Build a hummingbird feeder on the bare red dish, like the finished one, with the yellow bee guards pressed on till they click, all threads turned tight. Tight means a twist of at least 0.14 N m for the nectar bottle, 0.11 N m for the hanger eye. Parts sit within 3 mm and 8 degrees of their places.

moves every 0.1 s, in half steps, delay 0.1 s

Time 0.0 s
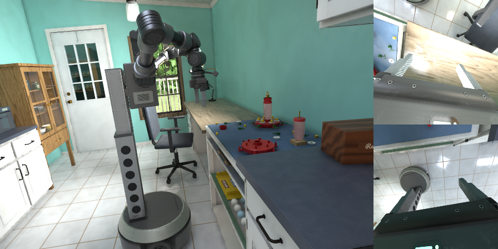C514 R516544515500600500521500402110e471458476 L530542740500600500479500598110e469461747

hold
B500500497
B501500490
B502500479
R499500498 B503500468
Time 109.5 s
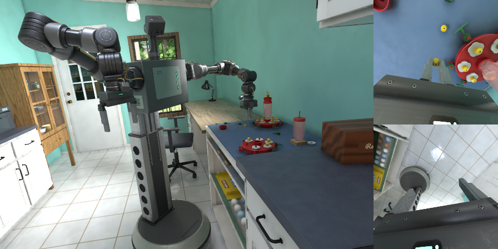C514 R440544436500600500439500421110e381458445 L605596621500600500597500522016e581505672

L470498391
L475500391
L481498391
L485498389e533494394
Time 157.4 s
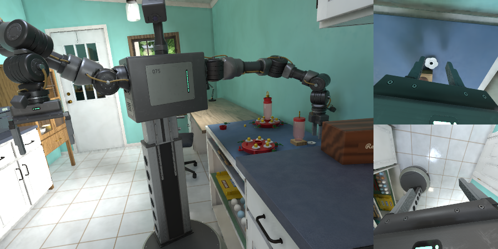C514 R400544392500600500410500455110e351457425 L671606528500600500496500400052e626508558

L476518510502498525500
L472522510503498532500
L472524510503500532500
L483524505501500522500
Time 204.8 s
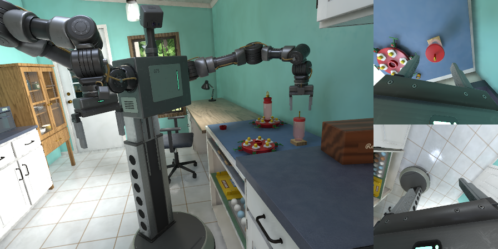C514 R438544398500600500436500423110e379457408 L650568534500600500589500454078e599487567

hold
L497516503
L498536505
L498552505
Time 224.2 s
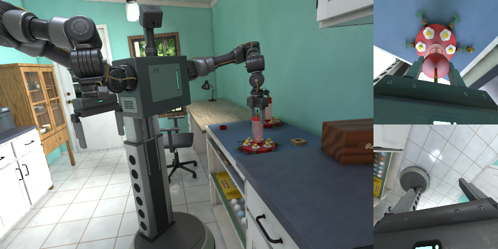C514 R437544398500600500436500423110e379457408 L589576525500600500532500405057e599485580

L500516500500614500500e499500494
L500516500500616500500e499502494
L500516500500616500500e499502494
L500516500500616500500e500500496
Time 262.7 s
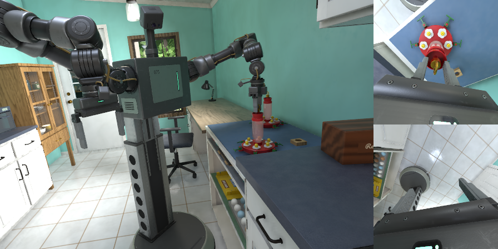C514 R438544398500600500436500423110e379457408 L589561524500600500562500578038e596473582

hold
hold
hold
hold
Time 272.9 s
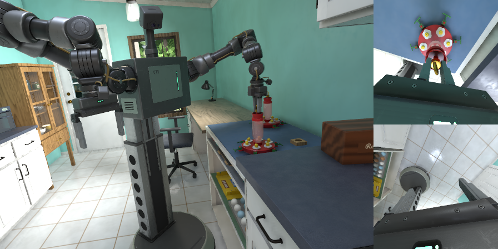C514 R437544398500600500436500423110e379457408 L589562524500600499515499401023e594469581

L501514502502600499500e499498494
L501514502501576502500
L500514500501552502500
L500514500501540502500e506516499
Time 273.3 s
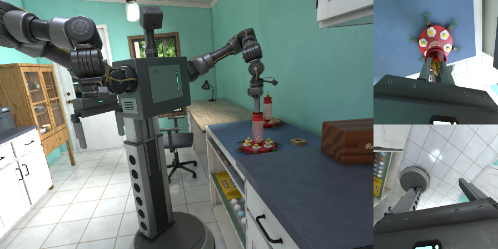C514 R437544398500600500436500423110e379457408 L589562524501600500451500413023e594467580

L501514502501534502500e511524504
L501514502501534502500e510522502
L500514500500534500500e505510502
L500514500500534500500
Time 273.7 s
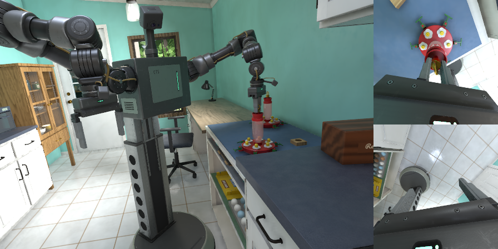C514 R437544398500600500436500423110e379457408 L589562524500600500430500429023e595469581

L501514502501534502500
L501514502501534502500
L500514500501534502500
L500514500501534502500
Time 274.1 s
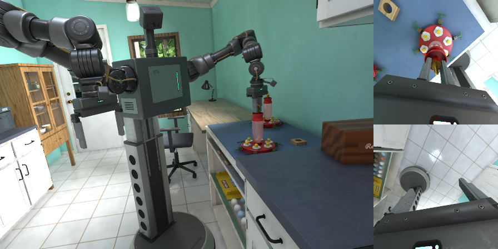C514 R437544398500600500436500423110e379457408 L589562524500600500415500447023e594469581

L501514502501536502500
L501514502500536500500
L502502499500496500500
hold
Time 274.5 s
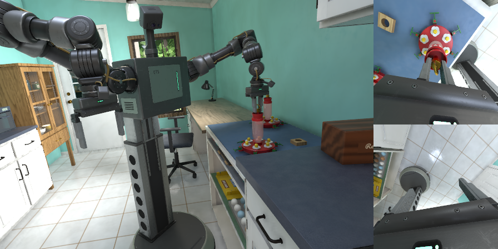C514 R437544398500600500436500423110e379457408 L589562524500600499405500469023e594469581

hold
hold
hold
L498508501501504502500
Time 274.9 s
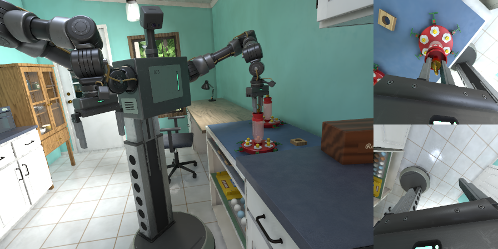C514 R438544398500600500436500423110e379457408 L589562524501600500408500462023e595469581

L499514503501508502500
L497516503501508502500
hold
hold
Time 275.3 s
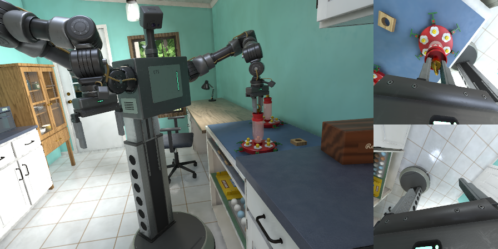C514 R437544398500600500436500423110e379457408 L589562524500600499407500464023e595470581

L499514503501508502500
L499514503501514502500
hold
hold
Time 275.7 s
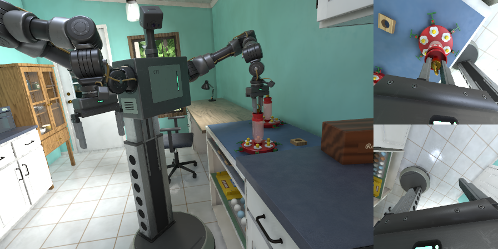C514 R437544398500600500436500423110e379457408 L589562524500600499405500468023e595470581

hold
L499508503
L499502503501500502515
L499500503
hold
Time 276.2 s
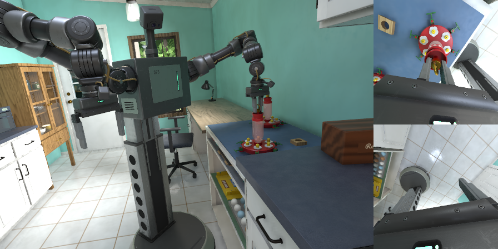C514 R438544398500600500436500423110e379457408 L589562524500600500405500470029e595470581

hold
L498496501
L500482500500502500500
L499462498
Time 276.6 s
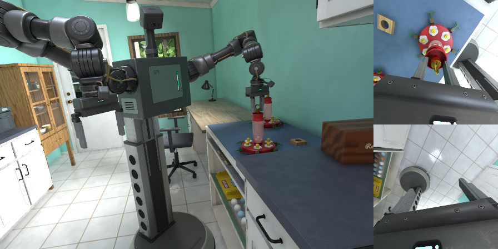C514 R438544398500600500436500423110e379457408 L589562524500600500405500470038e595470581

L491438489e481456497
L477428477
L452446455
L433476435
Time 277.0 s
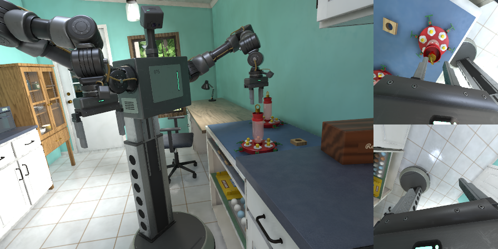C514 R438544398500600500436500423110e379457408 L586549521500600499405500470038e591462581

L427498427
L432508429
L443508444e482492427
L453506457
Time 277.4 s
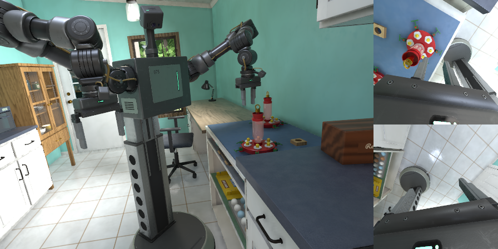C514 R438544398500600500436500423110e379457408 L572549506500600500404500471038e589459565

L468504472
L481504482
L492502491
hold
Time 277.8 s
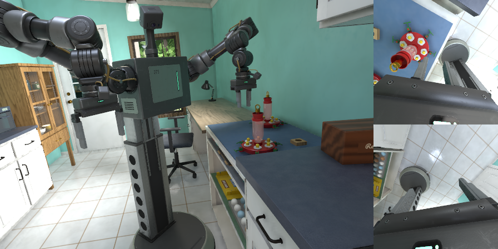C514 R438544398500600500436500423110e379457408 L566550501500600500404500470038e586458556

hold
hold
hold
hold
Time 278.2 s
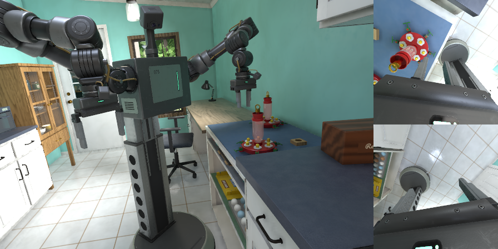C514 R438544398500600500436500423110e379457408 L566550501500600500404500470038e586458555

hold
hold
hold
hold
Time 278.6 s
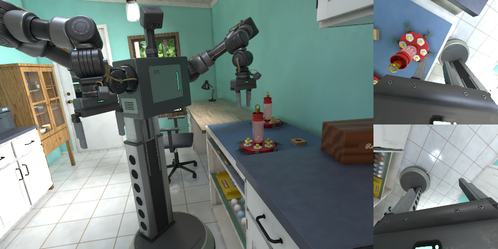C514 R438544398500600500436500423110e379457408 L566550501500600500404500470038e586458555

hold
hold
hold
hold
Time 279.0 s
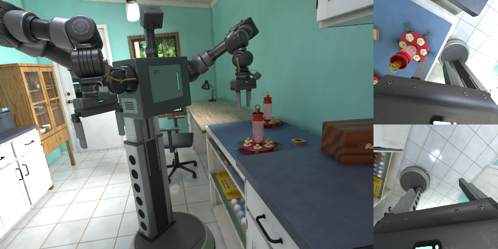C514 R438544398500600500436500423110e379457408 L566550501500600500404500470038e586458555

done
